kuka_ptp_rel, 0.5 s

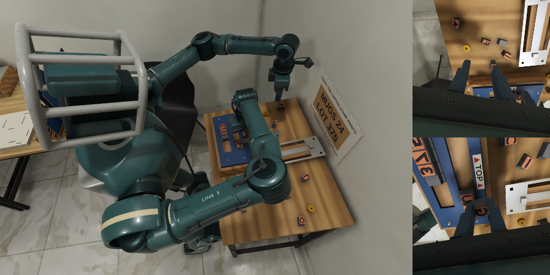R joints 103 0 -105 88 -76 79 -5, 397 71 123, 0 -5 -100, 100 1 0, 23. L joints 93 29 -82 71 89 -100 19, 563 181 193, 0 0 -100, -38 -92 0, 37. Torso joints 377. Base. Camera 246 -364 856, 0 55 -84, 97 -22 -14

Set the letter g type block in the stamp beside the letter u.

R: PTP_REL {A1 -0.17, A2 -4.26, A3 0.65, A4 -1.29, A5 0.68, A6 -0.20, A7 7.06}
R: GRIP(14.0)
